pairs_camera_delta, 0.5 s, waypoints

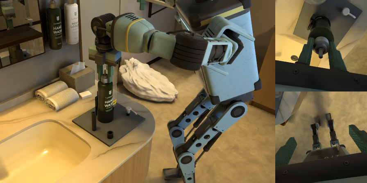R 13 -396 1253, -6 83 55, -10 -55 83, 110. L -123 -52 1064, -5 83 56, 90 28 -32, 30. Camera 755, 6 -83 -55

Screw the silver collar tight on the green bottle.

R: position x=+0 y=+0 z=-1 | L: position x=+0 y=+0 z=+0 rotation rx=-1.9 ry=+22.6 rz=+15.1 grip=-30
